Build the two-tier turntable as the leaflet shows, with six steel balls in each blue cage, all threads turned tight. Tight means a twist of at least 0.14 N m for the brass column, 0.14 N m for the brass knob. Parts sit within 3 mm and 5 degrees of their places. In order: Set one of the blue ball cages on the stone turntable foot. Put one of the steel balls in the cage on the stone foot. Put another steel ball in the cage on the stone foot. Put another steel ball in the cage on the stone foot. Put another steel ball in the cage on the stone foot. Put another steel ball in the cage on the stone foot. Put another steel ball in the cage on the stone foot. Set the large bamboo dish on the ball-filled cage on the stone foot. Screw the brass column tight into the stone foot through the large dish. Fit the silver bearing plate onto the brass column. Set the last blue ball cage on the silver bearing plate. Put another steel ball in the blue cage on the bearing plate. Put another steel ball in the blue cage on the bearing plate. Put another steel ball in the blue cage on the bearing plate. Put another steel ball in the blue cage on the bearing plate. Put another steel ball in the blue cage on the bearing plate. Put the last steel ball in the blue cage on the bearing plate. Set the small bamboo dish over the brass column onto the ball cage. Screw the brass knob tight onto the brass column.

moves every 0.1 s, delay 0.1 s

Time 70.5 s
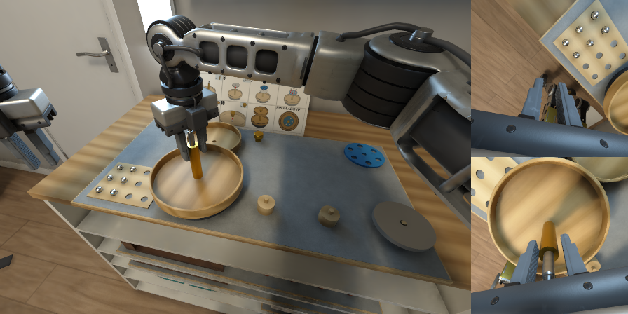C541 R479577334500600500563500578032e546527307 L412570320500600499594500535020e378522257

hold
R500500500500498499500
R500500499500500499478
R500500499500500500500
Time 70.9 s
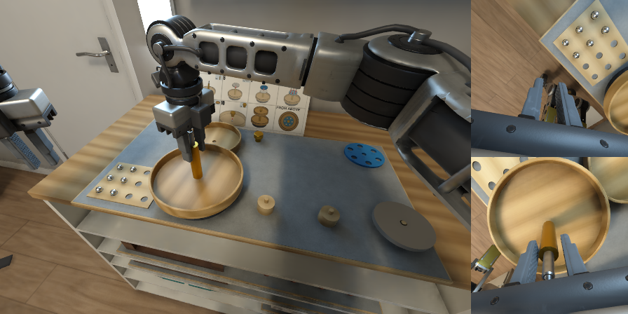C541 R479577334500600500553500585023e545527307 L412570320500600499594500535020e378522257

hold
hold
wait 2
R500500500500523500500
R500500500500546500500
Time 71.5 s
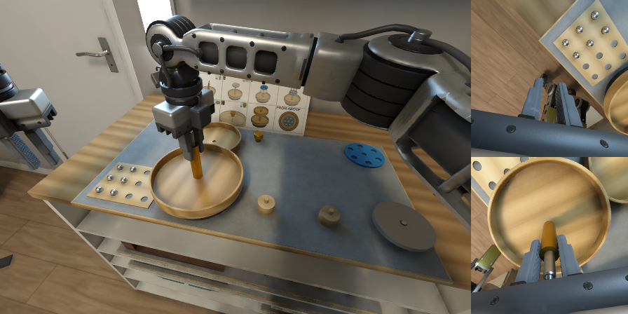C541 R479577334500600500563500577023e545526307 L412570320500600499594500535020e378522257

R500500500500556500500
R501500500500556500500
R501500500500556500500
R501500500500556500500
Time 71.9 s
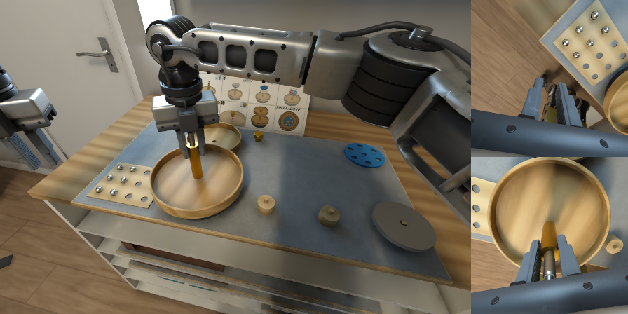C541 R479577334500600500600500506023e545526307 L412570320500600499594500535020e378522257

R501500501501557500500e500493499
R501500501501557500500
R501500501500556500500
R501500500500556500500
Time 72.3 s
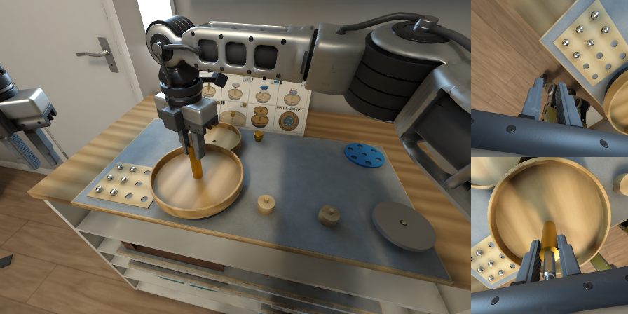C541 R479577334500600500572500431023e545524306 L412570320500600499594500535020e378522257

R501500500501557500500
R501500500500557500500
R501500500500556500500
R501500500500556500500
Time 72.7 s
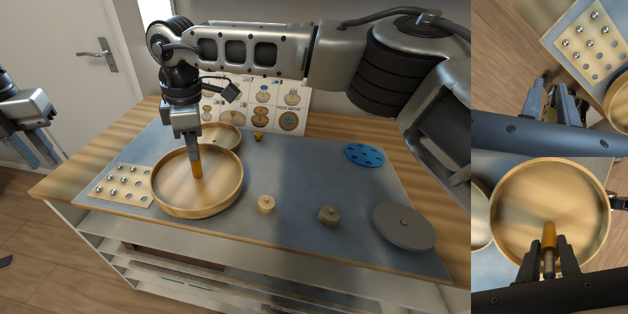C541 R479577334500600500498500400023e545522306 L412570320500600499594500535020e378522257

R501500500500557500500
R501500500501557500500
R501500500501556500500
R501499500500556500500
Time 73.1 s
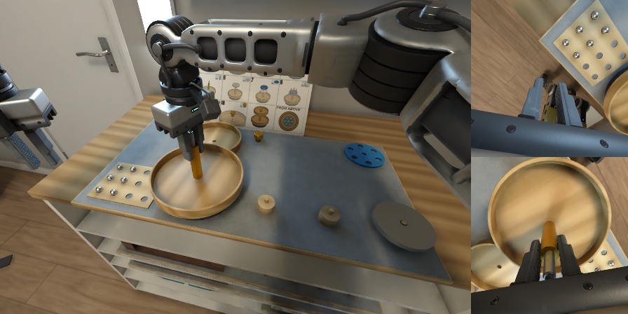C541 R479577334500600500418500442023e545520306 L412570320500600499594500535020e378522257

R501499500500556500500
R501499500500556500500e499491498
R501499500500557500500
R501499500500557500500
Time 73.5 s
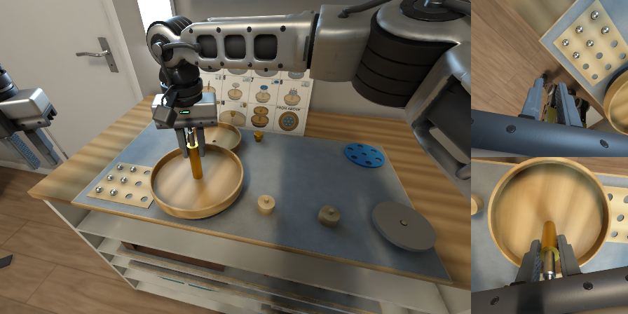C541 R479577334500600500401500511023e545518305 L412570320500600500594500535020e378522257

R501499500500556500500
R501499500500556500500
R501499500500556500500
R500499500500557500500
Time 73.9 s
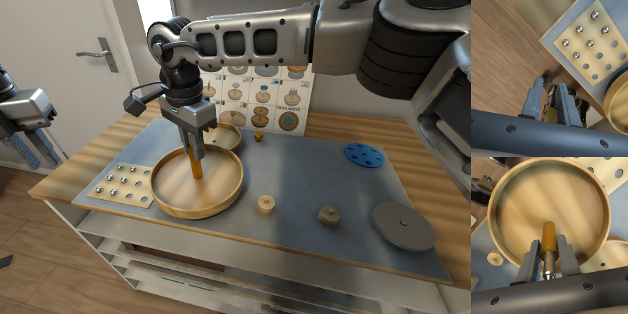C541 R479577334500600500441500580023e544515304 L412570320500600499594500535020e378522257

R500499500500557500500
R500499500500553500510
R500499500500533500509
R501499500500512500500
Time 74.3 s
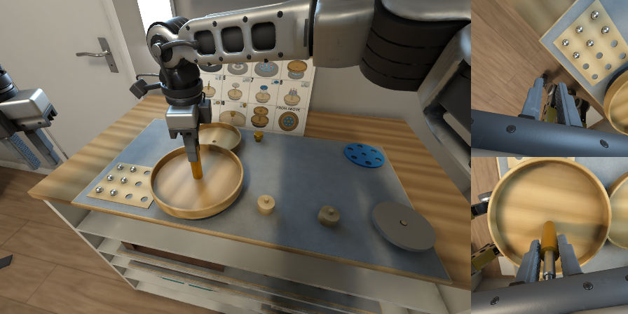C541 R479577334500600500506500600032e543513303 L412570320500600499594500535020e378522257

hold
R500500500500496500500
R499500500500477500500
R500500500500456500500
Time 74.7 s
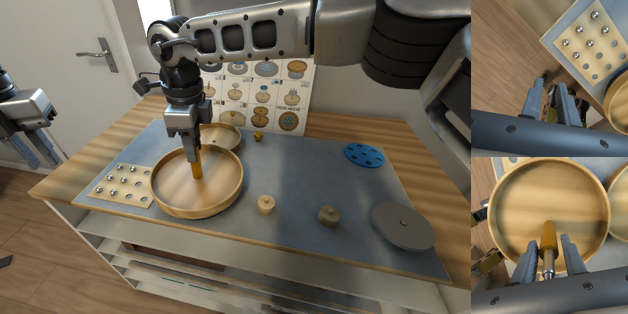C541 R479577334500600500494500600032e543513303 L412570320500600500594500535020e378522257

R501501500500446499500
R500500500500444500500
R499500500500444500500
R500500500500444500500
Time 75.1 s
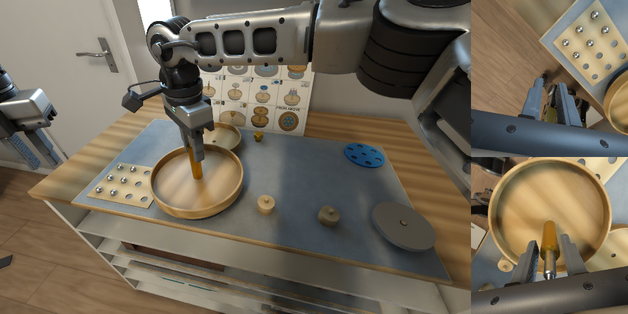C541 R479577334500600500424500565032e544516304 L412570320500600500594500535020e378522257

R500500500500444500500
R500500500500443500500
R500500500500443500500
R500500500500444500500
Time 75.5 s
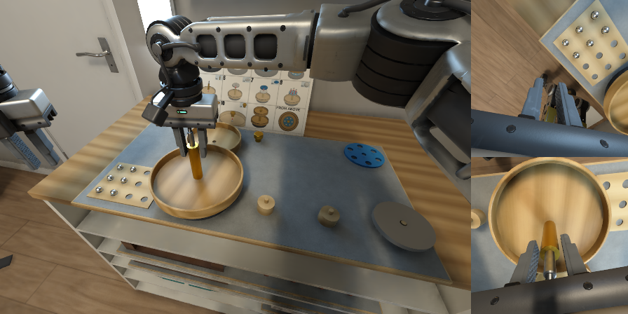C541 R479577334500600500403500477032e545519305 L412570320500600500594500535020e378522257

R500500500500444500500
R500500500500444500500
R500500500500444500500
R500500500500444500500
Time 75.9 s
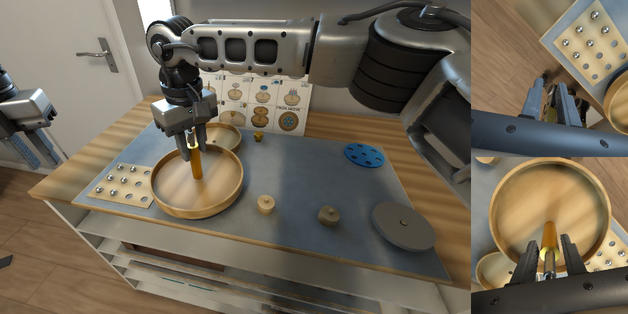C541 R479577334500600500450500413032e545521306 L412570320500600500594500535020e378522257

R500500500500444500500
R500500500500444500500
R500500500500443500500e501501500
R500500500500443500500
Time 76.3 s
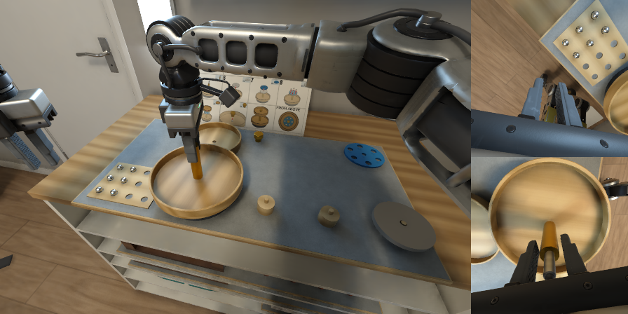C541 R479577334500600500521500402032e545523306 L412570320500600499594500535020e378522257

R500500500500444500500
R500501500500444500500
R500500500500444500500
R500500500500444500500
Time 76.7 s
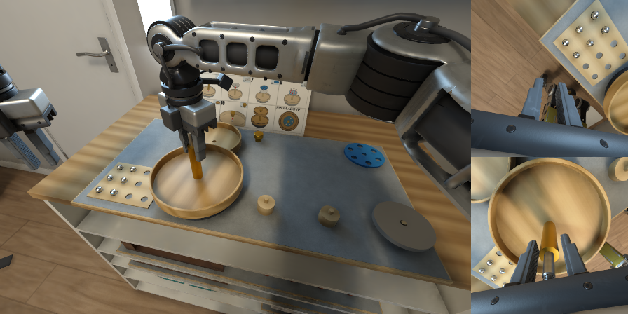C541 R479577334500600500586500449032e546524306 L412570320500600499594500535020e378522257

R500500500500444499500
R500500500500444499500
R499500500500443500500
R500500500500443500500
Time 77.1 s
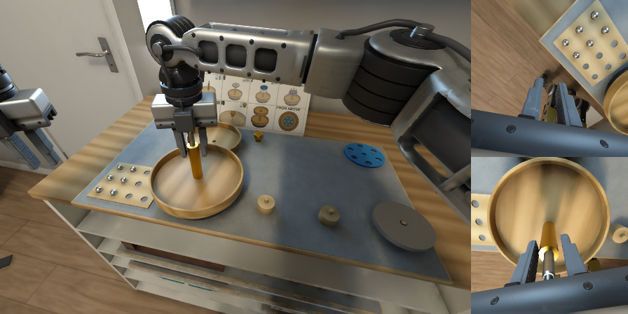C541 R479577334500600500596500529032e545526307 L412570320500600500594500535020e378522257

R501500500500444500500
R500500500500448500500
R500500500500467500500
R500500500500487500500
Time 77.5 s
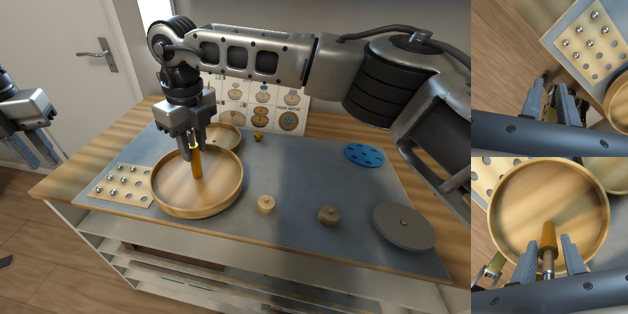C541 R479577334500600500555500583032e546527307 L412570320500600499594500535020e378522257

hold
R500500500500500500478
hold
hold
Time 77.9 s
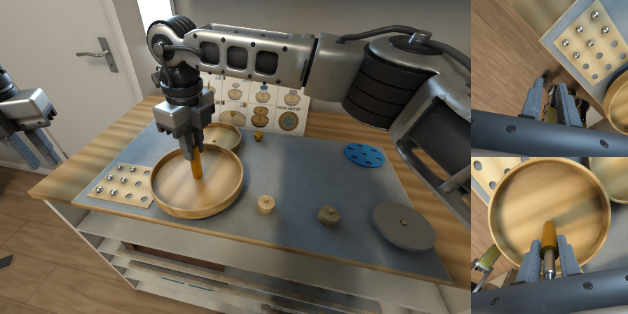C541 R479577334500600500553500585023e546527307 L412570320500600500594500535020e378522257

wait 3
R500500501500523499500
R500500501500547499500
R500500501500556500500
R500500501500557500500
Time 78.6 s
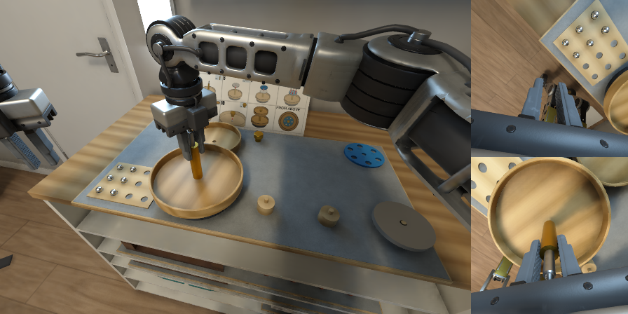C541 R479577334500600500589500546023e545526307 L412570320500600500594500535020e378522257

R500500501500557500500
R501500501500557500500e501493499
R501500501500557500500
R501500501500557500500
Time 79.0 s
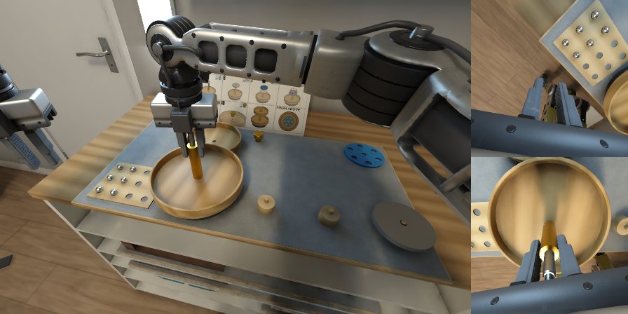C541 R479577334500600500597500476023e545524306 L412570320500600500594500535020e378522257

R501500501500557500500
R501500501500557500500
R501500501500557500500
R501500501500557500500
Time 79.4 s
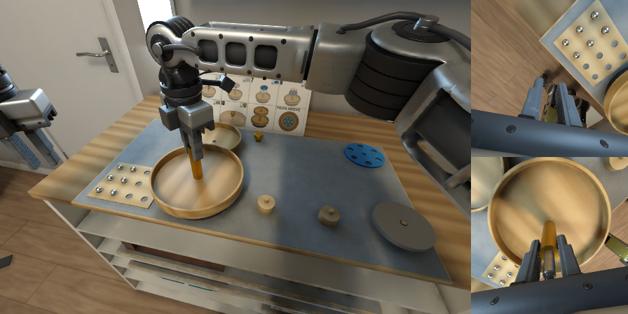C541 R479577334500600500539500408023e545523306 L412570320500600500594500535020e378522257

R501500500500557500500
R502500500500557500500
R502500500500557500500
R501500500500557500500
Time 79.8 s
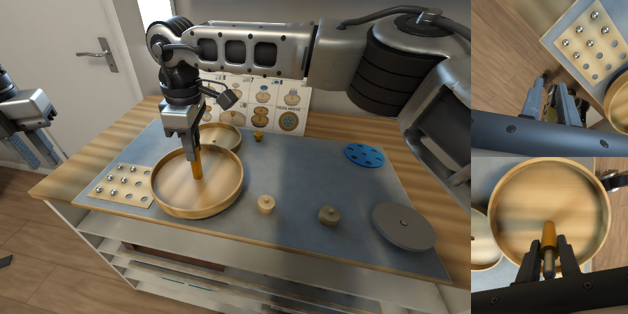C541 R479577334500600500468500405023e545522306 L412570320500600499594500535020e378522257

R501500500500557500500
R501500500500557500500
R501500500500557500500
R501500499500557500500
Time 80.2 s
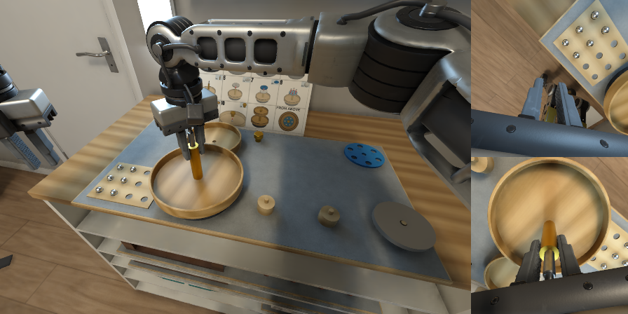C541 R479577334500600500405500470023e545520305 L412570320500600499594500535020e378522257

R501499499500557500500e500489497
R501499499500557500500
R501499499500557500500
R500499499500557500500
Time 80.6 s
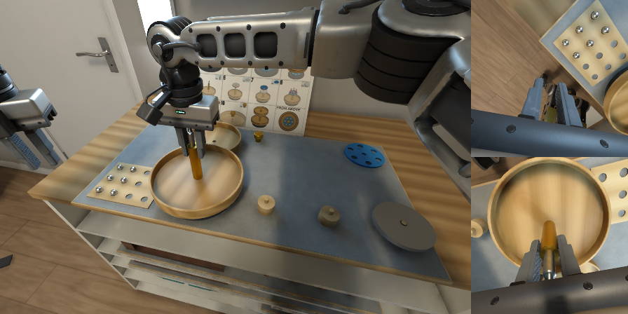C541 R479577334500600500409500541023e545516304 L412570320500600499594500535020e378522257

R500499499500556500500
R500499500500556500500
R500499500500556500500
R500499500500553500510
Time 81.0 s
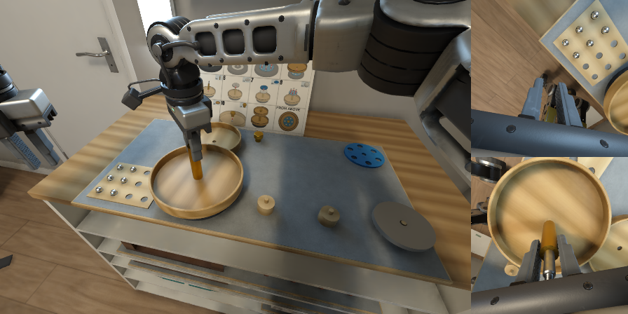C541 R479577334500600500468500595023e544514303 L412570320500600499594500535020e378522257

R500499500500534500509
hold
hold
R500500500500496500500
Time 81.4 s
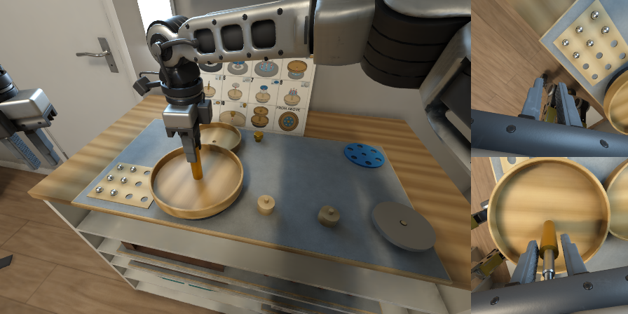C541 R479577334500600500508500600032e543512303 L412570320500600500594500535020e378522257

R500500500500477500500
R500500500500456500500
R500501500500446500500
R500500500500444500500
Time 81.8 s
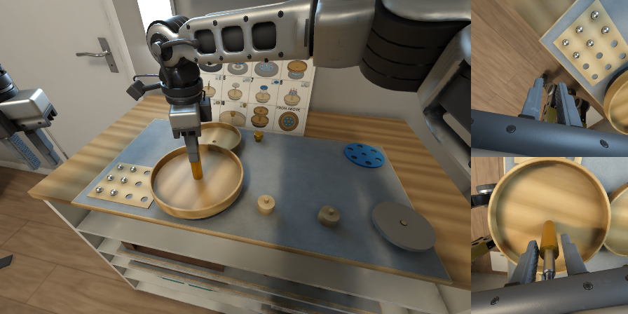C541 R479577334500600500466500594032e544515304 L412570320500600499594500535020e378522257

R500500500500444499500
R500500500500444500500
R500500500500444500500
R501501500500444500500
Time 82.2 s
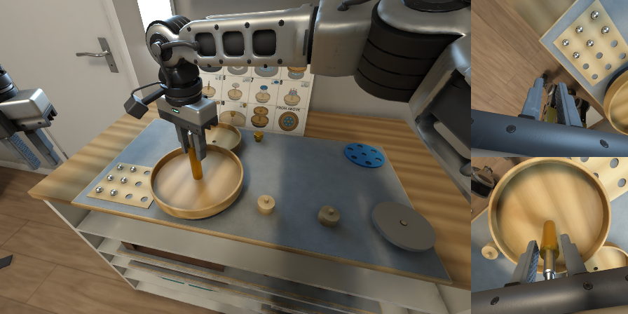C541 R479577334500600500408500539032e545518305 L412570320500600500594500535020e378522257

R500500500500443500500
R500500500500443500500
R500500500500444500500
R500500500500444500500
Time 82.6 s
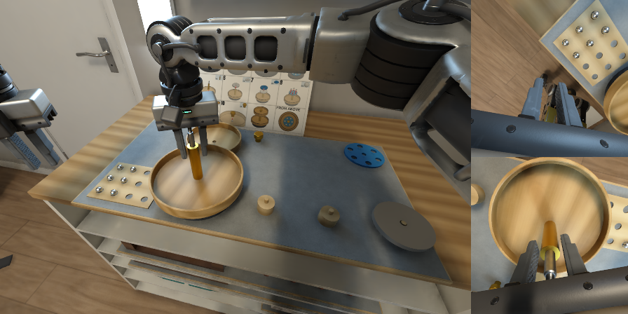C541 R479577334500600500409500458032e545520306 L412570320500600500594500535020e378522257

R500500500500444500500
R500500500500444500500
R500500500500444500500
R500500500500444500500
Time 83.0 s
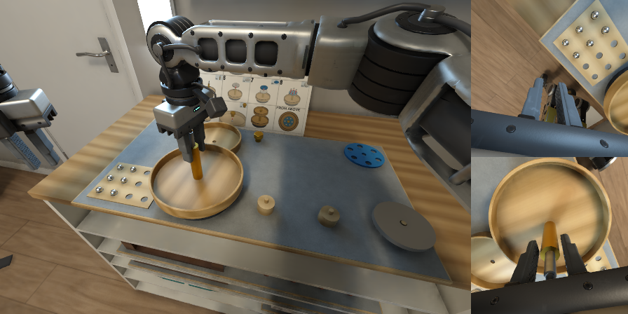C541 R479577334500600500479500402032e545522306 L412570320500600500594500535020e378522257

R500500500500444500500
R500500500500443500500
R500500500500443500500
R500500500500444500500
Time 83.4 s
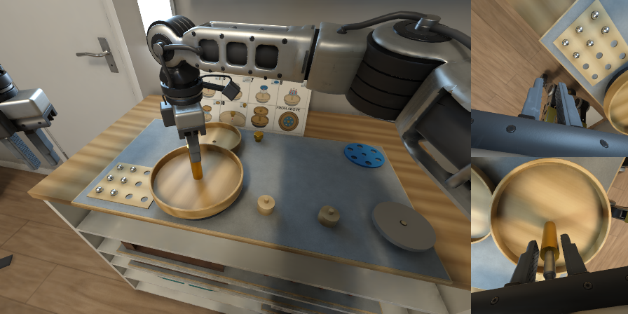C541 R479577334500600500549500413032e546524306 L412570320500600500594500535020e378522257

R500500500500444500500
R500501500500444499500
R500500500500444499500
R499500500500444500500
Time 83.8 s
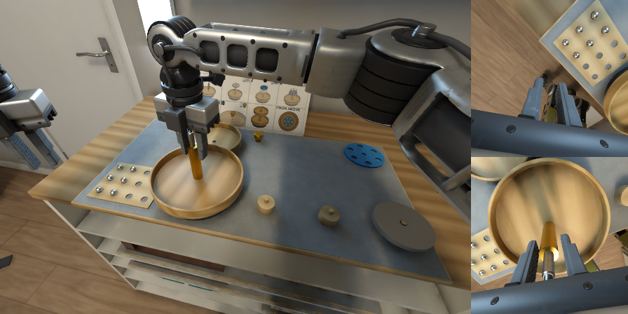C541 R479577334500600500599500487032e545526307 L412570320500600499594500535020e378522257

R500500500500444500500
R500500500500443500500
R500500500500443500500
R500500500500448500500
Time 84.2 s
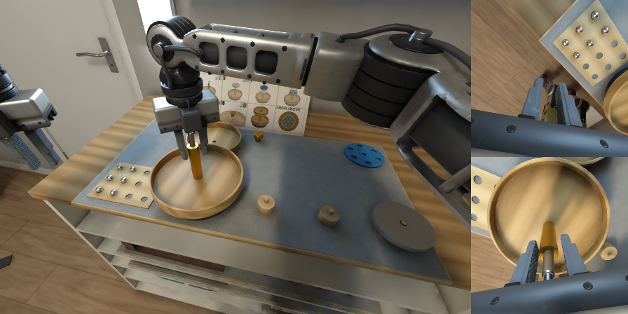C541 R479577334500600500582500557032e546527307 L412570320500600500594500535020e378522257

R500500500500467499500
R500500500500487499500
hold
R500500500500501500478
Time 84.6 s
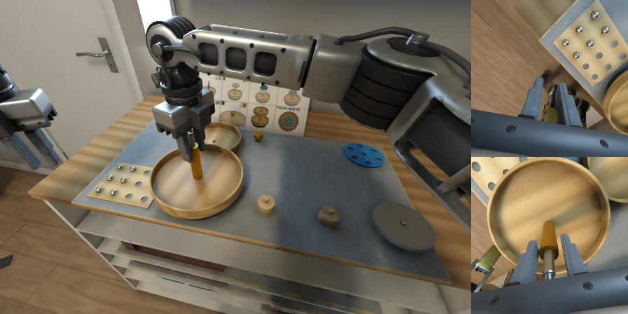C541 R479577334500600500553499585032e545527307 L412570320500600500594500535020e378522257

hold
hold
hold
hold
hold
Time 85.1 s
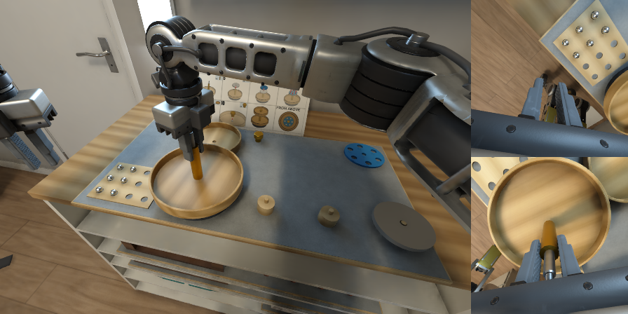C541 R479577334500600500554500584023e545527307 L412570320500600500594500535020e378522257

R500500500500523500500
R500500500500546500500
R500500500500555500500e501495499
R500500500500556500500
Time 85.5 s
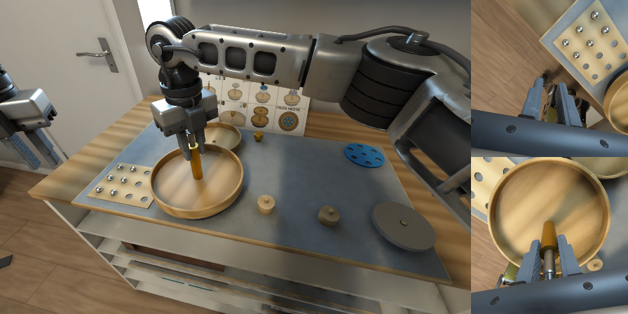C541 R479577334500600500589500545023e545526307 L412570320500600500594500535020e378522257

R500500500500556500500
R500500501501556500500
R501500501501556500500
R501500501501556500500
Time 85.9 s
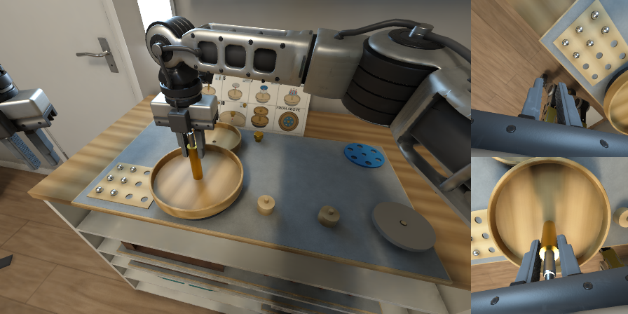C541 R479577334500600500594500465023e545525307 L412570320500600500594500535020e378522257

R501500501501556500500
R501500500501557500500
R501500500501557500500
R501500500500556500500
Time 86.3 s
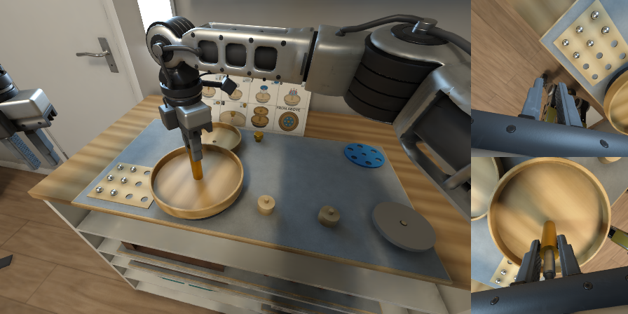C541 R479577334500600500538500407023e545524306 L412570320500600499594500535020e378522257

R501500500500556500500e499493499
R501499500500556500500
R501499500500556500500
R501499500501556500500
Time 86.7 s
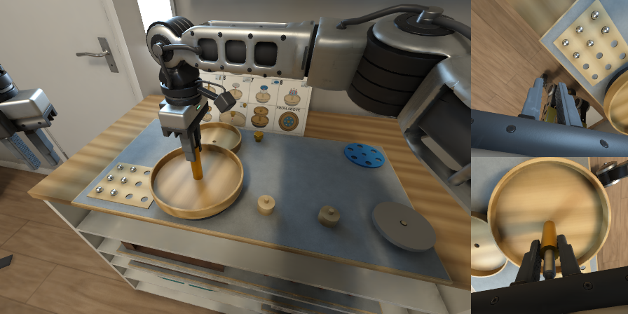C541 R479577334500600500458500409023e545522306 L412570320500600499594500535020e378522257

R501499500501557500500
R501499500500557500500
R501499500500556500500
R501499500500556500500
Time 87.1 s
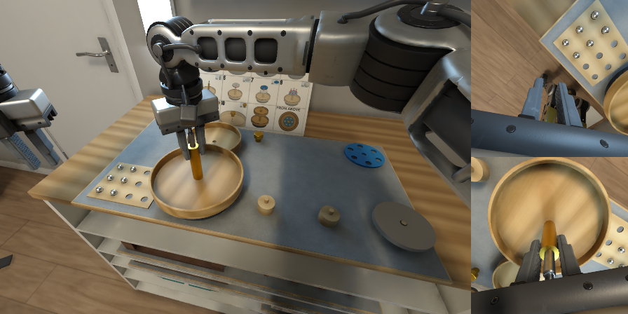C541 R479577334500600500402500480023e545520305 L412570320500600499594500535020e378522257

R501499500500556500500
R501499500500556500500
R501499500500556500500
R501499500500556500500
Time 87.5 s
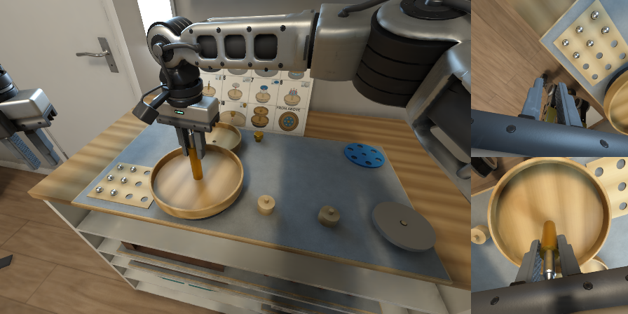C541 R479578334500600500413500550023e545518305 L412570320500600499594500535020e378522257

R500499500500556500500
R500499500500557500500e497489496
R500499500500557500500
R500499500500552500510
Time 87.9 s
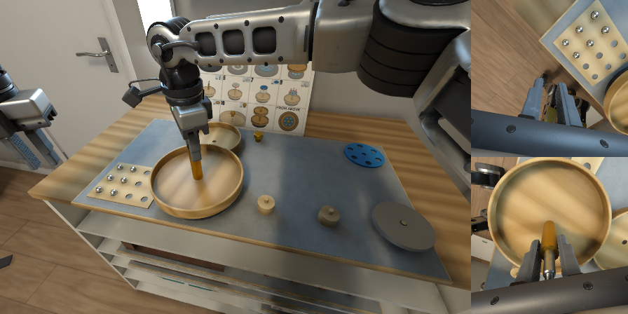C541 R479577334500600500478500598023e544514304 L412570320500600499594500535020e378522257

R500499500500533500509
hold
R500500500500502500500
R500500500500496500500
